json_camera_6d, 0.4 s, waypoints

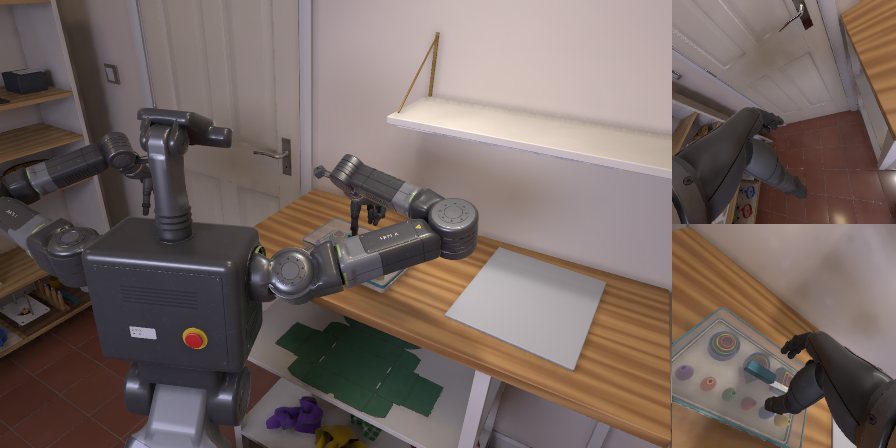R 77 7 1299, 0 88 48, 59 -38 71, 75, tips 15 2 125, 23 92 126, 6 92 125, -10 41 63, -21 39 57. L -523 -63 1369, -2 87 49, -12 48 -87, 96, tips 15 12 123, 21 -106 124, 4 -106 125, -13 -107 122, -28 -104 102. Base. Camera 758, 2 -87 -49
{"right": {"position": [0.077, 0.007, 1.299], "rotation": [-0.810, -0.283, 0.514, 0.587, -0.383, 0.713], "gripper": 0.075, "thumb": [0.015, 0.002, 0.125], "index": [0.023, 0.092, 0.126], "middle": [0.006, 0.092, 0.125], "ring": [-0.010, 0.041, 0.063], "little": [-0.021, 0.039, 0.057]}, "left": {"position": [-0.523, -0.063, 1.369], "rotation": [0.992, 0.079, -0.095, -0.121, 0.480, -0.869], "gripper": 0.096, "thumb": [0.015, 0.012, 0.123], "index": [0.021, -0.106, 0.124], "middle": [0.004, -0.106, 0.125], "ring": [-0.013, -0.107, 0.122], "little": [-0.028, -0.104, 0.102]}, "base": [0.000, 0.000, 0.000]}

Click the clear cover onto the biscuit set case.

{"right": {"position": [0.132, 0.024, 1.246], "rotation": [-0.810, -0.282, 0.515, 0.587, -0.381, 0.714], "gripper": 0.079, "thumb": [0.015, 0.000, 0.125], "index": [0.023, 0.094, 0.126], "middle": [0.006, 0.094, 0.125], "ring": [-0.010, 0.041, 0.065], "little": [-0.022, 0.039, 0.059]}, "left": {"position": [-0.523, -0.063, 1.369], "rotation": [0.992, 0.082, -0.093, -0.121, 0.477, -0.870], "gripper": 0.096, "thumb": [0.015, 0.012, 0.123], "index": [0.021, -0.106, 0.124], "middle": [0.004, -0.106, 0.125], "ring": [-0.013, -0.107, 0.122], "little": [-0.028, -0.104, 0.102]}, "base": [0.000, 0.000, 0.000]}
